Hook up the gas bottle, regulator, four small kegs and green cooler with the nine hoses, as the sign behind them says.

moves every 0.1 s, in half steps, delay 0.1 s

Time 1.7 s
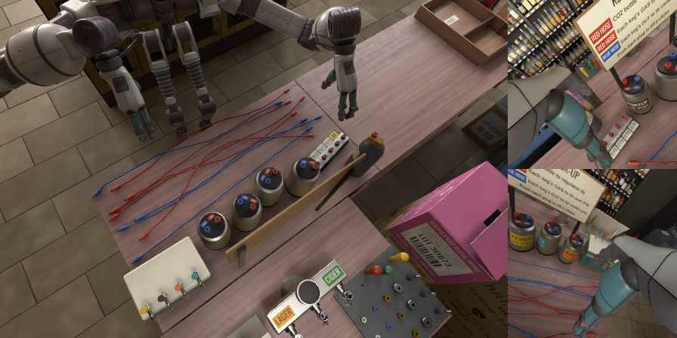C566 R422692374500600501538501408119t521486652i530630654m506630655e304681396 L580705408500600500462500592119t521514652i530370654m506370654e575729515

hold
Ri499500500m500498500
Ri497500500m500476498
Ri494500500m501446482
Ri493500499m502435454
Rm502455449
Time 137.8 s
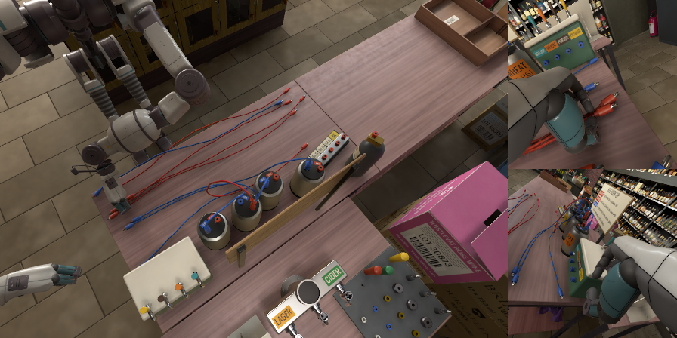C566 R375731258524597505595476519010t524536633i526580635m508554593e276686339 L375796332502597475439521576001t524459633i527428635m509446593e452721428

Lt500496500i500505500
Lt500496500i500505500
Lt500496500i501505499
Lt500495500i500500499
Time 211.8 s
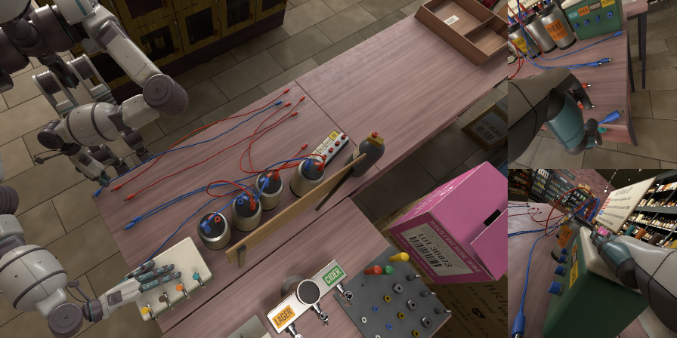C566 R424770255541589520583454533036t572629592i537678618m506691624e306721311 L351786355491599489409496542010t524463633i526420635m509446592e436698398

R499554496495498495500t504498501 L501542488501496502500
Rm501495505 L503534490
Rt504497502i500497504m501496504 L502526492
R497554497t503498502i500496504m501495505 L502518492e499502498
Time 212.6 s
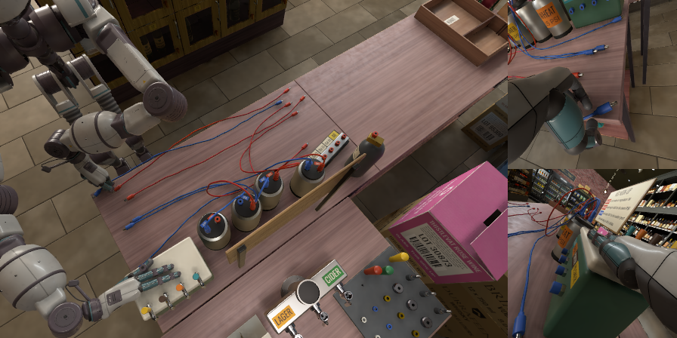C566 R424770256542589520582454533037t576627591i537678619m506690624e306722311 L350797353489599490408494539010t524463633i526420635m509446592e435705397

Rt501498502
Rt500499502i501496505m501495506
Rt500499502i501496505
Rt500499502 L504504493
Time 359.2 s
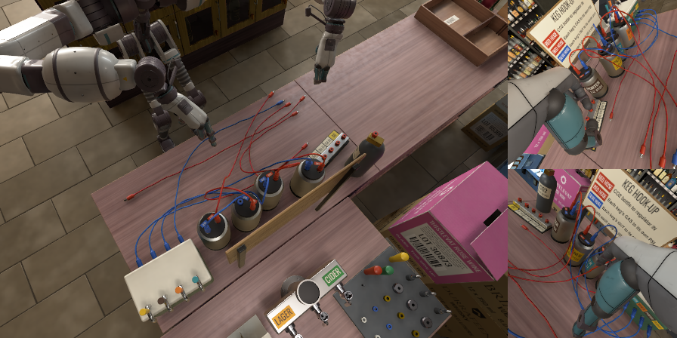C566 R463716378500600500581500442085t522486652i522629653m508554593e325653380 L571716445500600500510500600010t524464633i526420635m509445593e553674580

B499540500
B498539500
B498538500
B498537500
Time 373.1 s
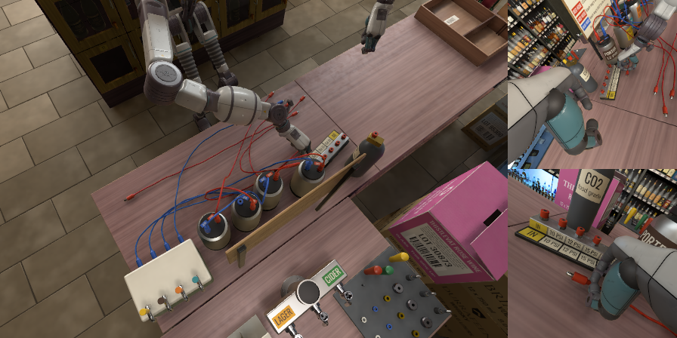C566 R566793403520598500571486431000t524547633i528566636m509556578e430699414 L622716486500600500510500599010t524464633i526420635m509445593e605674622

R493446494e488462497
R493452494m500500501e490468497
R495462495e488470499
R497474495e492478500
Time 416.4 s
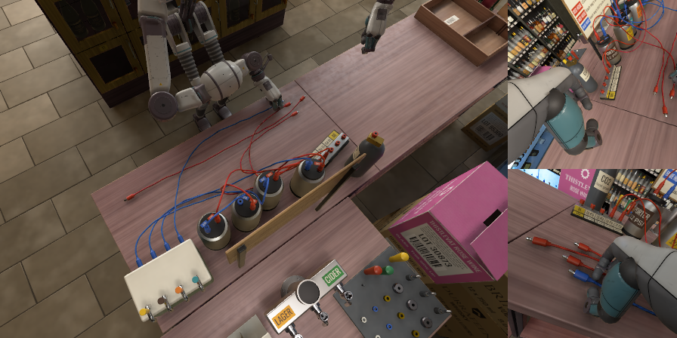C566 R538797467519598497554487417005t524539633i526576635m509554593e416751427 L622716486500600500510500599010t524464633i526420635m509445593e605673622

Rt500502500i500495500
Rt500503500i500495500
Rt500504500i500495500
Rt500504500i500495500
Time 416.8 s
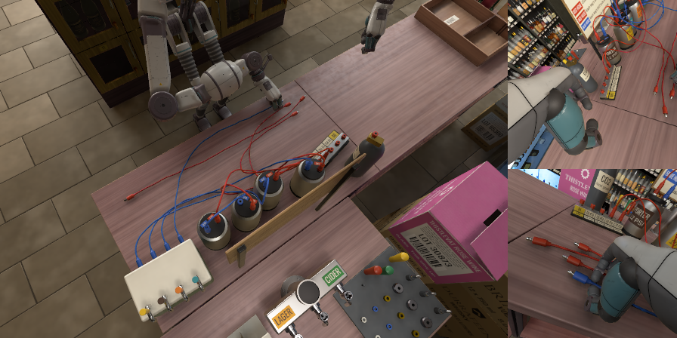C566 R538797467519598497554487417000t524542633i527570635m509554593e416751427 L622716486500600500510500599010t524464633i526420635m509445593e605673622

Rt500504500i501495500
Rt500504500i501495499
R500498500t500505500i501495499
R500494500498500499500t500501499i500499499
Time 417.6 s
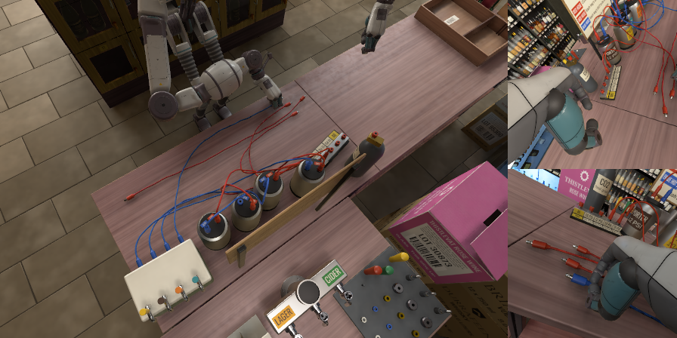C566 R538794467520598496554486417000t524546633i528565636m509554591e417750426 L622716486500600500510500599010t524464633i526420635m509445593e605673622

R493444496t501510495i502490494m500500496e504472486
R491448496m500500496e501474488
R493458494m500500496
R497474497499500502500m500500496
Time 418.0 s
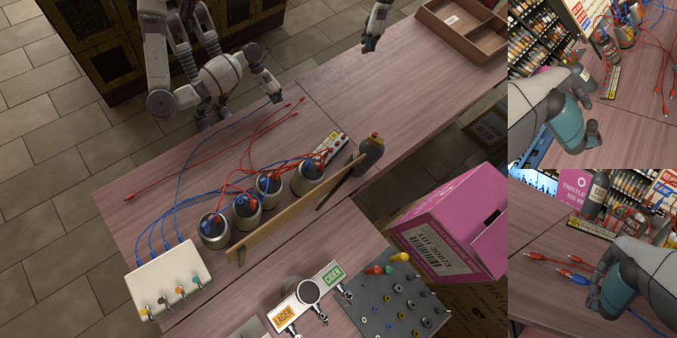C566 R536783466520598496554486417000t524546633i528565636m509554586e417744423 L622716486500600500510500599010t524464633i526420635m509445593e605673622

R499488498m500500496
Rm500500496
Rm500501497
hold
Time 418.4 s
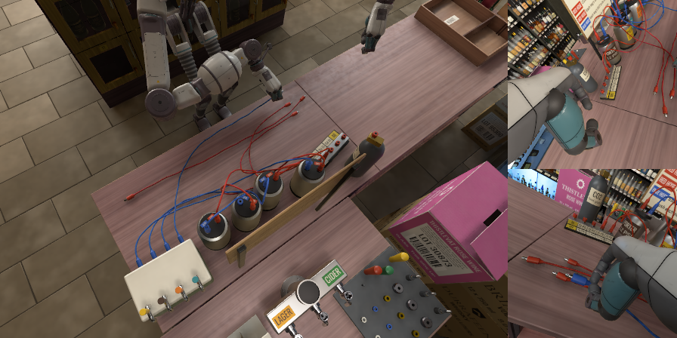C566 R536780465519598496554486417000t524546633i528565636m509554580e417743423 L622716486500600500510500599010t524464633i526420635m509445593e605673622

R500498500m500502499
R500490494496498501500
R497478487493496502500
R494460474486492507500
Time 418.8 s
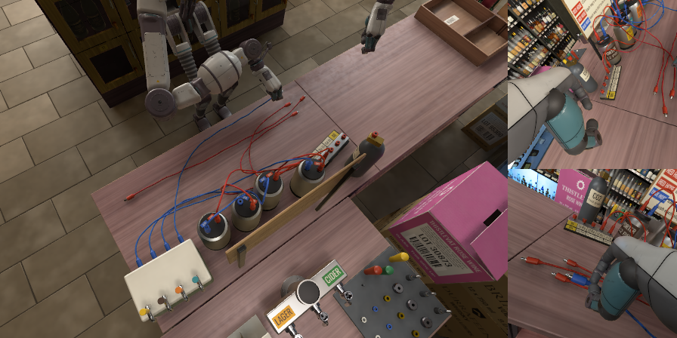C566 R536778464518598493555484418000t524546633i528565636m509556578e417741422 L622716486500600500510500599010t524464633i526420635m509445593e605673622

R494442461481490510500e500442477
R493424449476486512500e497424472
R490414442474486514500e493418473
R491410440472484513500e488416476
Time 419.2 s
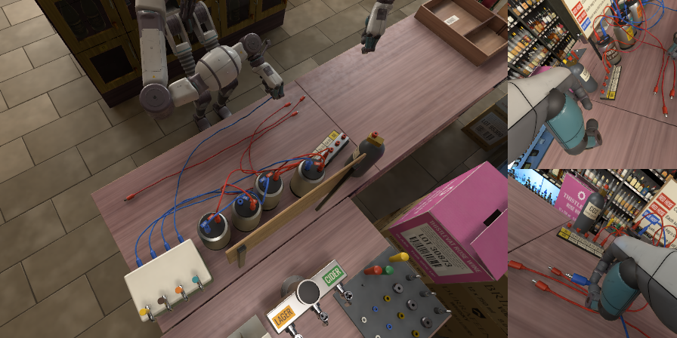C566 R534765455513597481563478425000t524546633i528565636m509556578e417731418 L622716486500600500510500599010t524464633i526420635m509445593e605673622

R491410440470484513500e483416479
R489412439469484515500e480420482
R488414435469486515500e475426485
R488422429472484513500e460430487
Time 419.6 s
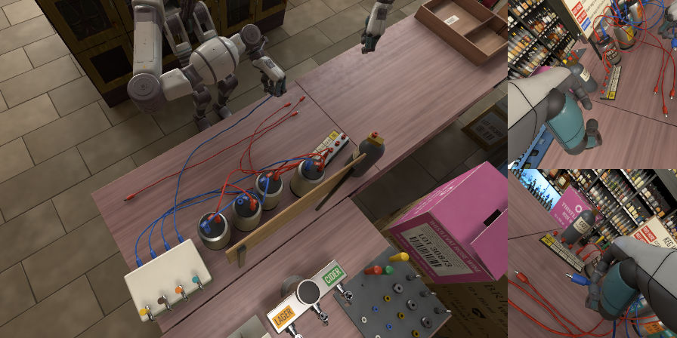C566 R531746441506592462573470439000t524546633i528565636m509556578e414714414 L622716486500600500510500599010t524464633i526420635m509445593e605673622

R487430422472484513500e454440492
R485438415470484513500t501512494i502489493e444446494
R484446411470484513500t502513493i503487491e439452496
R483450409472484513500t502515492i503485490e436458500
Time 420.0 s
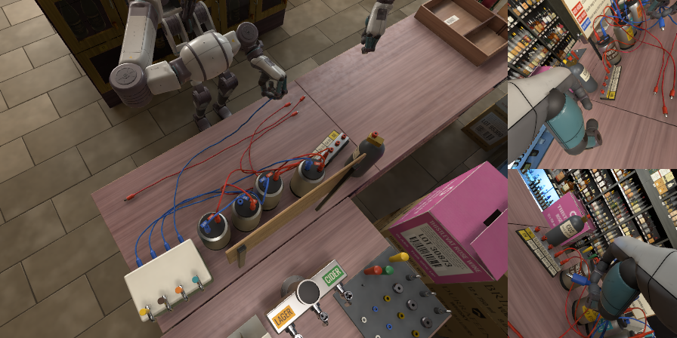C566 R528732424503583444583467455000t524546633i528565636m509556578e404701412 L622716486500600500510500599010t524464633i526420635m509445593e605673622

R483448407472484513500t502517491i503484489e439464505
R483452407470484513500t503519490i504482488e439468505
R484454405470484513500t502519489i503481487e438470507
R482460402470484513500
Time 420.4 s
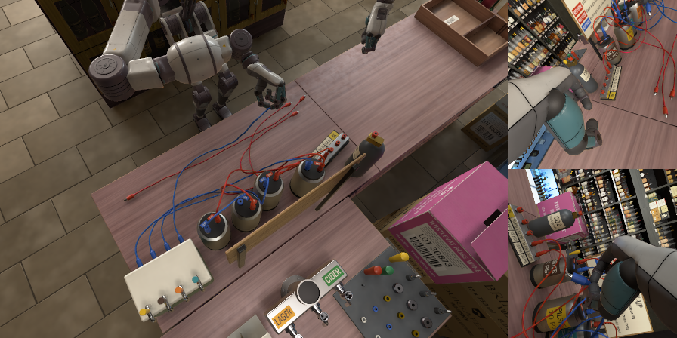C566 R524721404502569428590468472000t525547633i528565636m509556578e392692412 L622716486500600500510500599010t524464633i526420635m509445593e605673622

R481456400470484513500i504481487
R479472399472484513500
R481468398472484513500e446486511
R481472398470484513500e454488511
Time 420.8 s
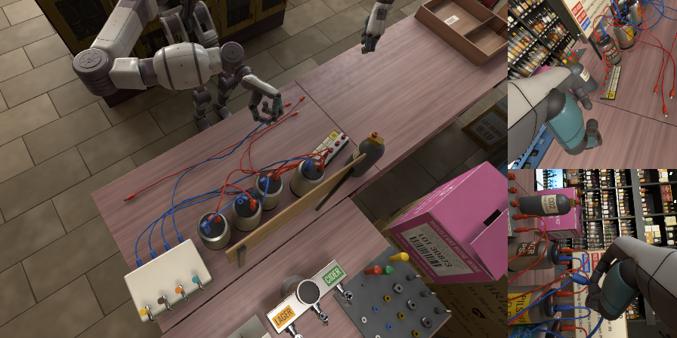C566 R520711379505551414596475490000t524547633i528565636m509556578e378688415 L622716486500600500510500599010t524464633i526420635m509445593e605673622

R481478398470484513500e454492511
R481492398472482513500
R481506398472482513500
R479528397470484513500
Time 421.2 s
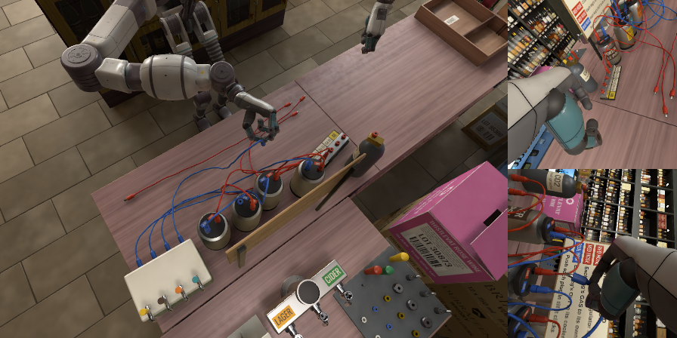C566 R516707358511533406599484507000t524547633i528565636m509556578e370688417 L622716486500600500510500599010t524464633i526420635m509445593e605673622

R479540397470484511500
R483542407474484512500e484524504
R485536422479486511500e496518501
R489526446484492506500e500518500
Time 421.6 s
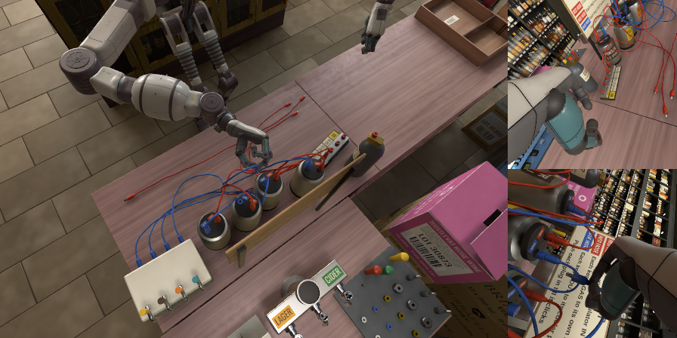C566 R512713340518518403598494518000t524547633i528565636m509556578e367692418 L622716486500600500510500599010t524464633i526420635m509445593e605673622

R495518466489494503500t503518490i504483488
R498506485t502516491i503484489
Rt502512494i503488492m500500499
Rt501509495i502490494
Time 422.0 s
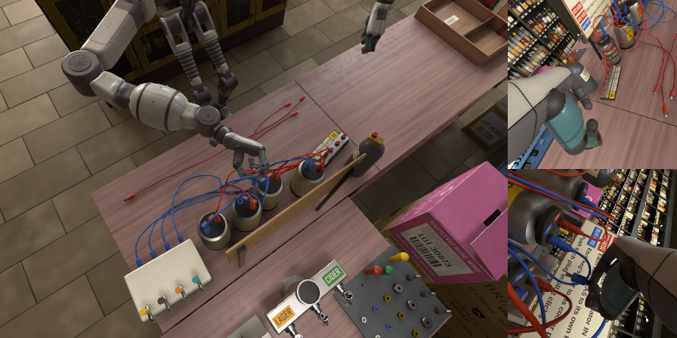C566 R511717333522512403598498522000t524547633i528565636m509556578e367695418 L622716486500600500510500599010t524464633i526420635m509445593e605673622

hold
hold
Rm500500501
hold
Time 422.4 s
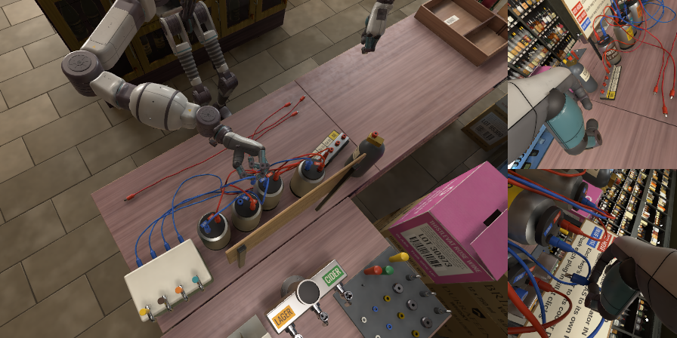C566 R511716333522512403598498522000t525546633i529565636m509556578e367695418 L622716486500600500510500599010t524464633i526420635m509445593e605673622

hold
R498500491
R492502481501500498500
R486504467501500496500
R479510455503500495500
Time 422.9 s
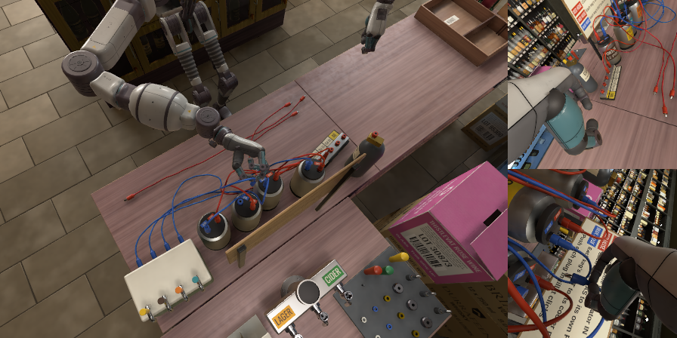C566 R510716332522512403598497522000t525546633i529565636m509556579e367696418 L622716486500600500510500599010t524464633i526420635m509445593e605673622

R473516452503500495500
R472520456501500496500
R474526466
R479526478
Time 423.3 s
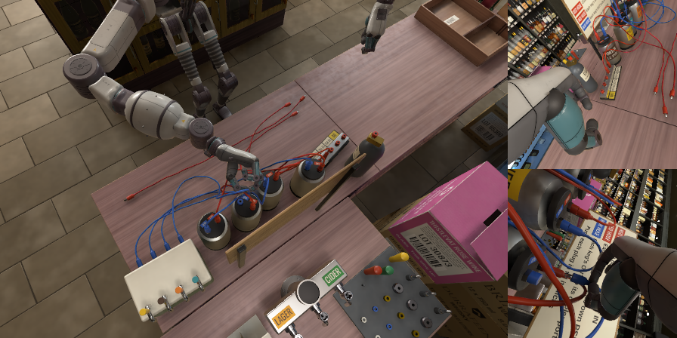C566 R504720321522513403597493521000t525546633i529565636m509556579e366701419 L622716486500600500510500599010t524464633i526420635m509445593e605673622

R482524491
R487518501
R490508506
R492504506
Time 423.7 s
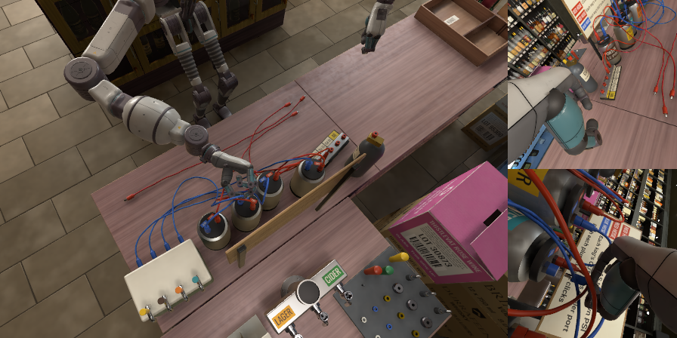C566 R501724320522513403597493521000t525546633i529565636m509556579e364704419 L622716486500600500510500599010t524464633i526420635m509445593e605673622

hold
hold
hold
hold
R500504500
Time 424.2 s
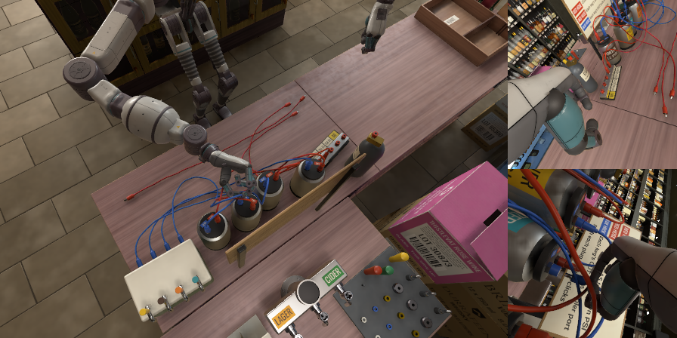C566 R500725321522513403597493521000t525546633i529565636m509556579e363704420 L622716486500600500510500599010t524464633i526420635m509445593e605673622

R498506501
R497510503
R497510503
R497512503
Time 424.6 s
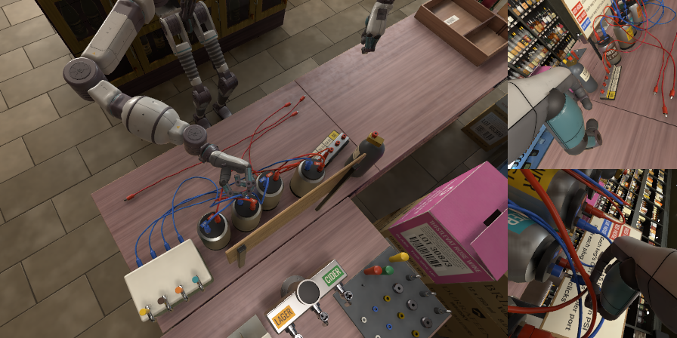C566 R500726321522513403597493521000t525546633i529565636m509556579e363705420 L622716486500600500510500599010t524464633i526420635m509445593e605673622

R499510502
R500508500
R502508501
R502510501
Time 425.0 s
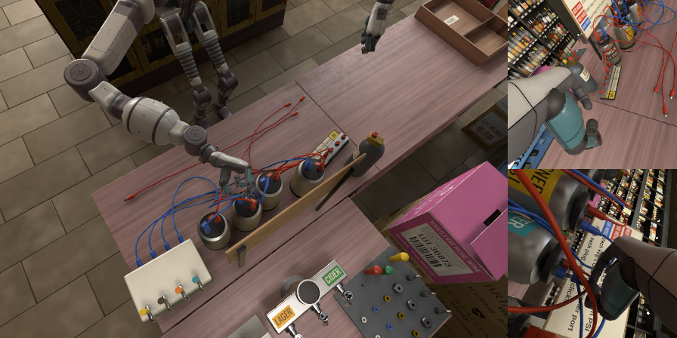C566 R500728321522512403597494521000t525546633i529565636m509556579e362707420 L622716486500600500510500599010t524464633i526420635m509445593e605673622

R502512501
R502512501t501512494i501488492
R502514501t501514493i501487491
R502512499t501516492i502485490
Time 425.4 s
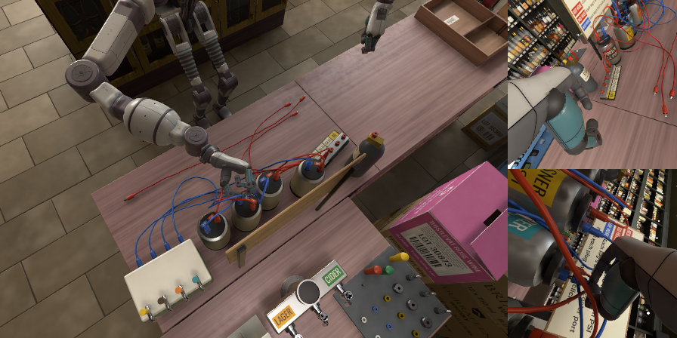C566 R500729322522512403597493521000t524547633i528565636m509556579e363708420 L622716486500600500510500599010t524464633i526420635m509445593e605673622

Rt503517490i504483488
Rt503519489i504481487
hold
hold
R498514499
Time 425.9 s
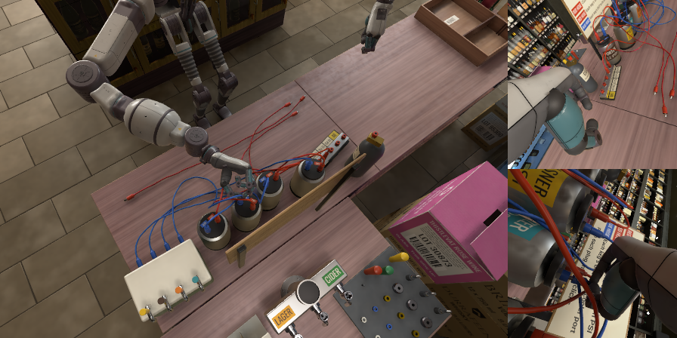C566 R500730322522512403597494521000t524547633i528565636m509556579e363709420 L622716486500600500510500599010t524464633i526420635m509445593e605673622

R498520501
R498528501e499514502
R500534500e499514502
R501544498
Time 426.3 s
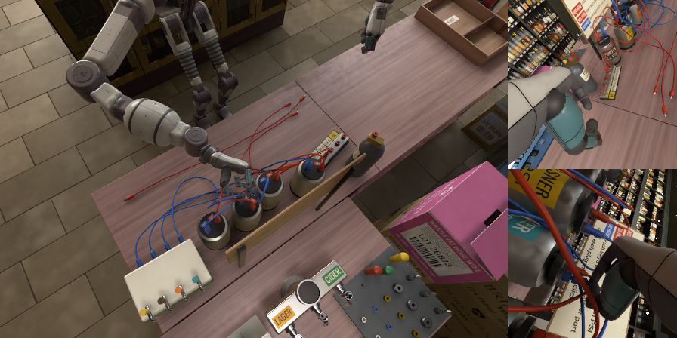C566 R500730322522512403597493521000t524547634i528565636m509556579e363709421 L622716486500600499510501599010t524464633i526420635m509445593e605673622

R503546497t503520489
R504546499
hold
R505538497t505520488i505480485
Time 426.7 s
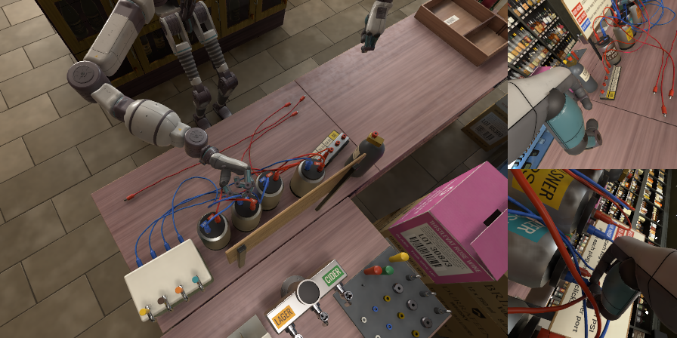C566 R499732322522511403598493521000t521547634i527565637m509556579e363711421 L622715487500600499510501599010t524464633i526420635m509445593e605673622

R505524497
R502510499
R501500498
R501498498
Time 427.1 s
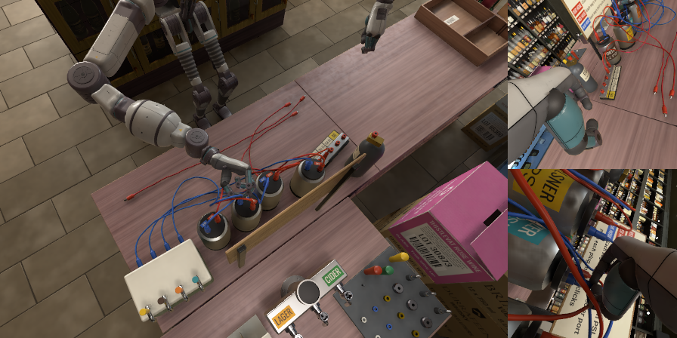C566 R500733322522513403597493521000t518547634i528565636m509556579e363711421 L622716486500600500510500599010t524464633i526420635m509445593e605673622

hold
hold
hold
Rt508517490i504483488m500499501
R499500502t507506496i502496494m500499506
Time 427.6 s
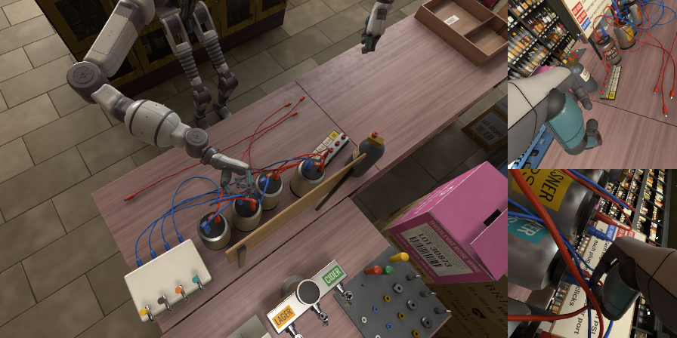C566 R500733322522513403597493521000t518547633i528565636m509556579e363710421 L622716486500600500510500599010t524464633i526420635m509445593e605673622

R498500506t504494500i499510498m500500507
R497498512t506489500i498515499m500498510
R496500524t504489500i497515501m500499509
R493496533t504492500i499507501
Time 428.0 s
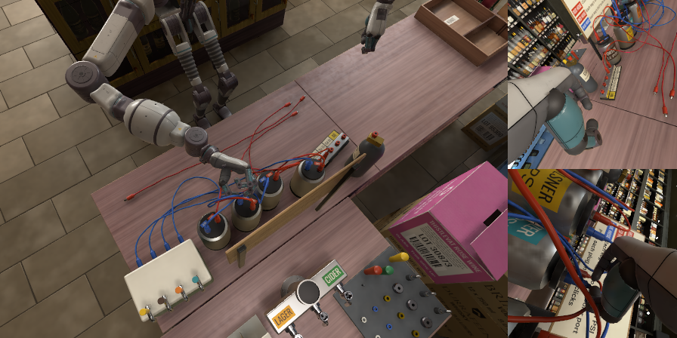C566 R500732323522512403597493521005t523540633i527577635m509554589e362710421 L622716486500600500510500599010t524464633i526420635m509445593e605673622

R487488548t501498500i500501500
R483478564t500501500
R481472574
R483468574e461470515
